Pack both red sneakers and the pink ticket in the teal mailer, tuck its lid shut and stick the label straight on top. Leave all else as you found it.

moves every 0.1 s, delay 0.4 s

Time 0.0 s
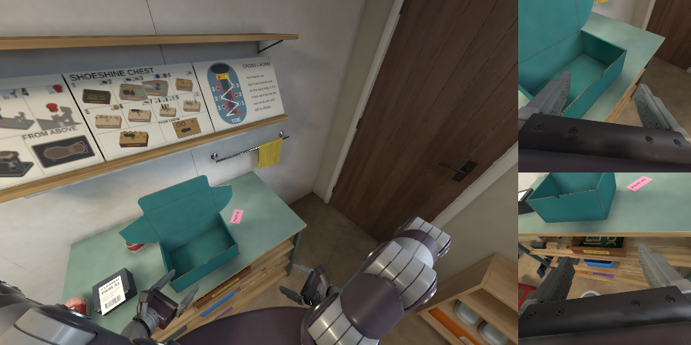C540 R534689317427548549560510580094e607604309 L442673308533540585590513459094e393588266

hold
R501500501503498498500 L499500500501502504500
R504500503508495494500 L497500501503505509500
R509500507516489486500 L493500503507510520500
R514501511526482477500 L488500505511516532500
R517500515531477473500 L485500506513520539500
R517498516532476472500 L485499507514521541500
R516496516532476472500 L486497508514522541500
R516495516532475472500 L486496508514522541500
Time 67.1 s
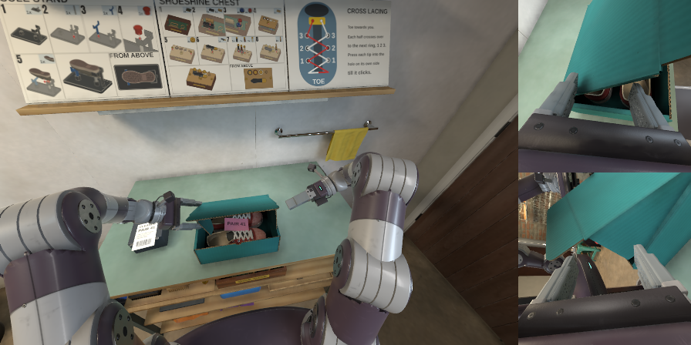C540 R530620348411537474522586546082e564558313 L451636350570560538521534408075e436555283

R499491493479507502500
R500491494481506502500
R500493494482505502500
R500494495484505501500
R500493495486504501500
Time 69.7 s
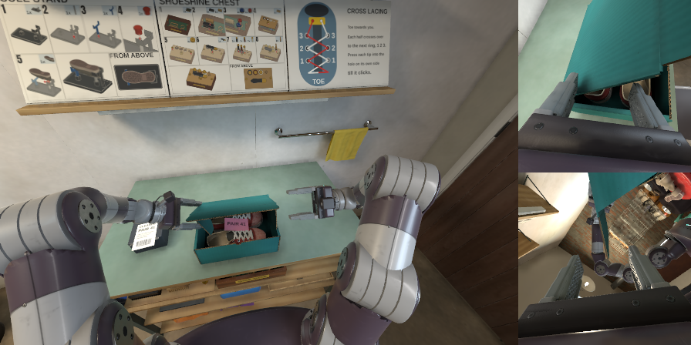C540 R526609339401503487511577437041e566554307 L451636350570560538521534408075e436555283

R494500498
hold
hold
hold
R500499499500500500460
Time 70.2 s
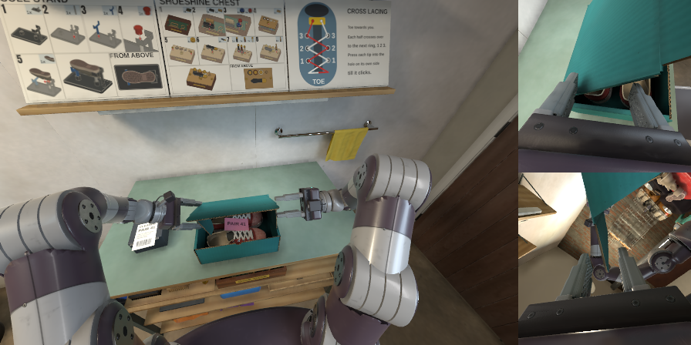C540 R518609337401503487511577437040e562553306 L451636350570560538521534408075e436555283

hold
hold
hold
hold
hold
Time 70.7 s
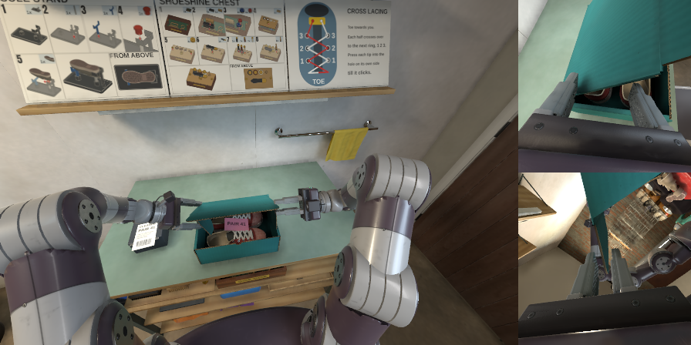C540 R518609337401504487511577437002e562553306 L451637350570560538521534408075e436555283

R500502497505500501500 L493499499
R501506495512500502500 L484499498
R501510494518501503500 L476499497
R501513493523501504500 L472498496
R501514493526501504500 L474495495496499499500
R501516493528501504500 L478492495492498499500
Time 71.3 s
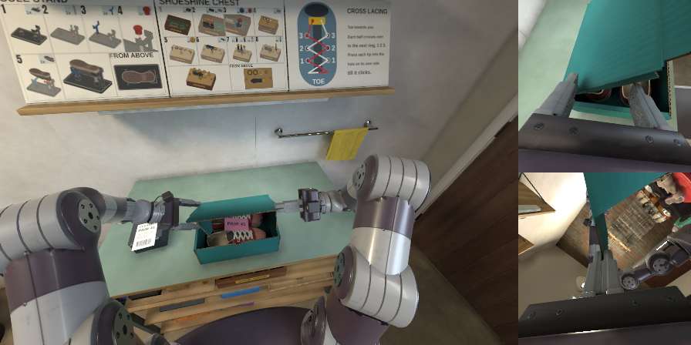C540 R518611336401503487510582444002e562554306 L448637349570560538521533408074e434555283

R501517495529501504500 L488488494487498498500
R500518496529501504500 L496485494482497497500
R500518497529501504500 L500484494481496497500
R500518498529501504500 L501483493481496496500
R500518499529501504500 L501483493481496496500
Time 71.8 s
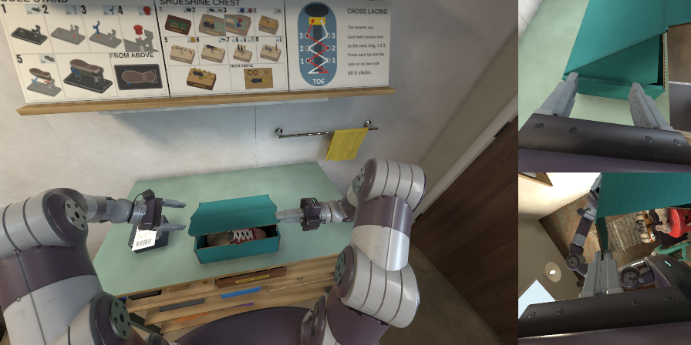C540 R519618333401501488502599487002e565559310 L436634346571563533524522406074e429556283

R500518501528501504500 L501483493481497497500
R499517502528501504500 L501484494483497497500
R499517504528501504500 L500487495486497497500
R499516504528501504500 L500490495489498497500
R498515504528501504500e503516512 L502493497493499498500
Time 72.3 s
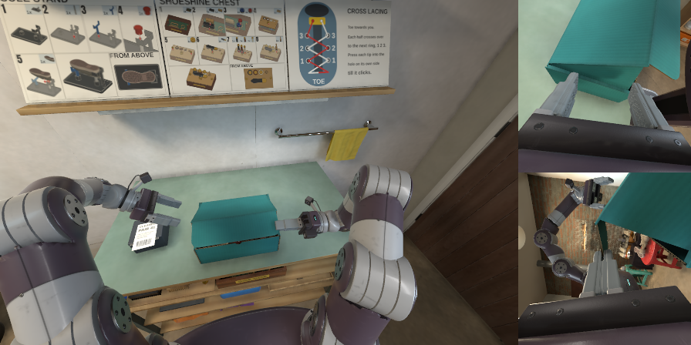C540 R519628332401498487493592538002e567567315 L436625343573567515532486406074e430554285

R498513506528501505500e501513512 L512496499496500499500
R498511508528501504500 L525499502
R498509509527501504500 L539501504
R498508509525501504500 L548500506
R499506507520501503500 L551502506
